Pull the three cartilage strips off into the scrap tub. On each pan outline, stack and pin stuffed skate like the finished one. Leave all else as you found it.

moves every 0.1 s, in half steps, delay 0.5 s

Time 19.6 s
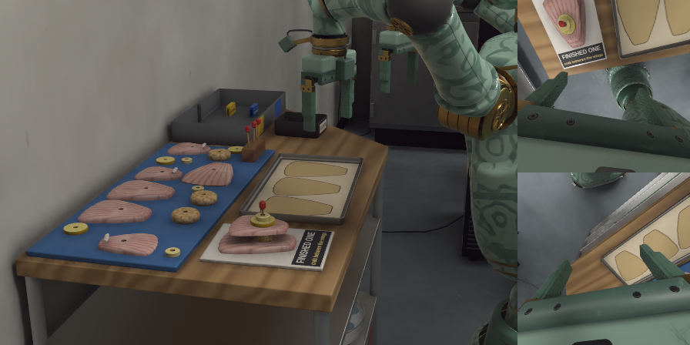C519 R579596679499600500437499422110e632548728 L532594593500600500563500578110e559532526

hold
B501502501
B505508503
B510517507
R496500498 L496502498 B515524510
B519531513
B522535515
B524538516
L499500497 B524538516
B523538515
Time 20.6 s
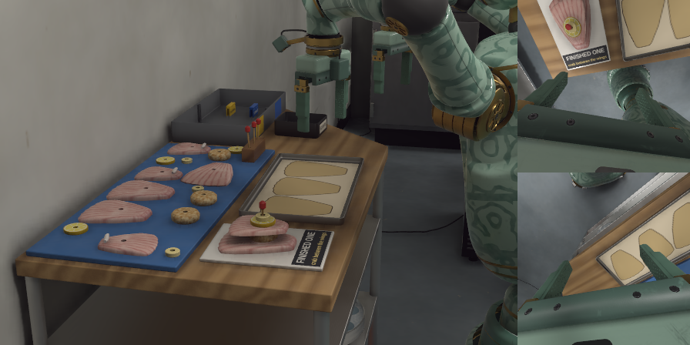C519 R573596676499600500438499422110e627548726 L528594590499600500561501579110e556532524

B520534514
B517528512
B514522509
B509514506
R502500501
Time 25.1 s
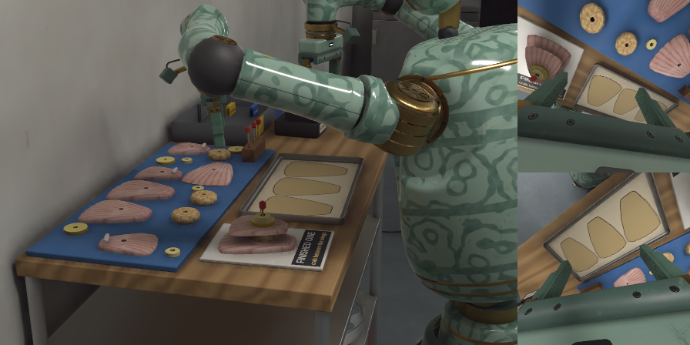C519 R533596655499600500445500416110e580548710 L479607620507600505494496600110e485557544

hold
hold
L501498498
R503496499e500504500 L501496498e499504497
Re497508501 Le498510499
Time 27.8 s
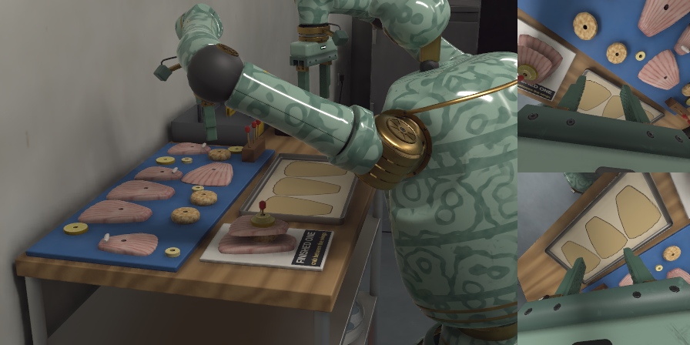C519 R529598656503600497433500426062e575557710 L473609627507599507482494598053e483563552

R434532509480568500500 L428552596541450479500e493578539
R433532510481568502500 L430546591539452483500e500572538
R430530511482568505500 L439538577535458488500e503568535
R430530511481568507500 L454528556526468492500e503552526
R430530513482568509500 L470518536518478495500
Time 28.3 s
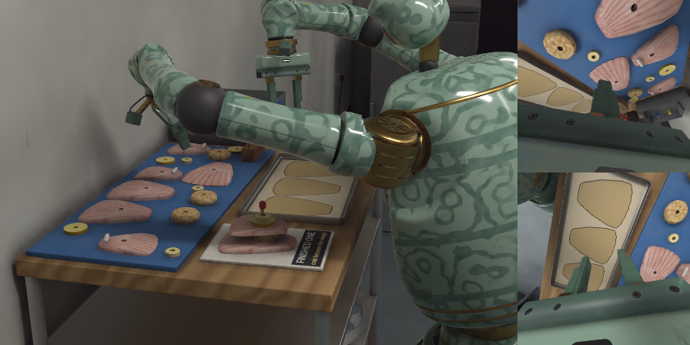C519 R512607659505598481403500476044e568568710 L457623652523588542445476580000e477581564

R429530515483568512500 L484508519510486498500
R429528515486568516500
R429528515488568516500
R427528519487568518500
R426528520491568520500 L500500500
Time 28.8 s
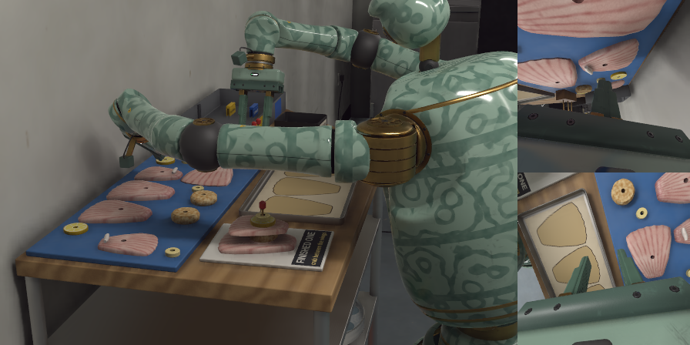C519 R494616662487593466407500537044e565581712 L441635673513567573417467545000e477599574

R428528521492568521500e484538483
R432526523496566522500
R433526524499566522500
R439522522500562520500
R447520519500554518500
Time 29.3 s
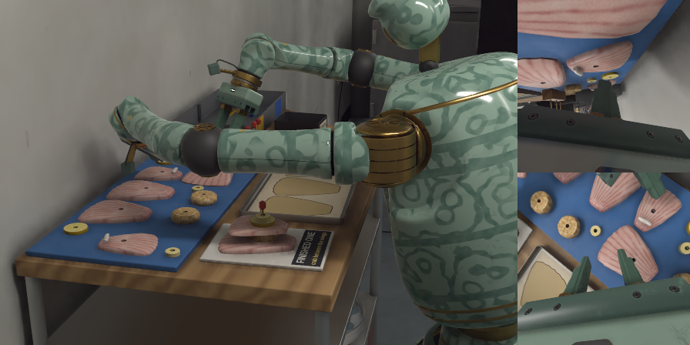C519 R475624667456586472447500585044e563593713 L439636675509564576414466539000e477601575

R462514515502540514500e475492464
R478508509505528509500e482480474
R489500504504514506500e491484487
R497500501
hold
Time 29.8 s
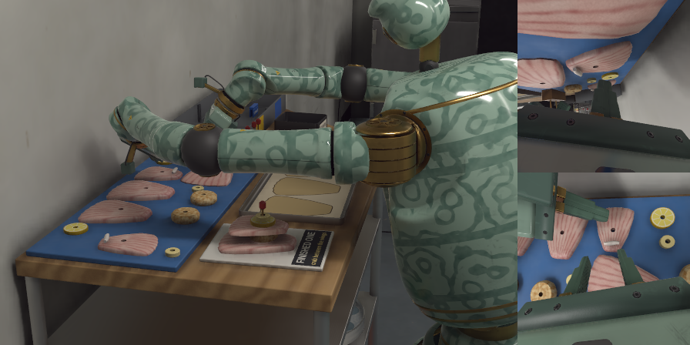C519 R457632674434575503504500600044e557600705 L439636675509564576414466538000e477601575

hold
hold
hold
L503498499
R501496498
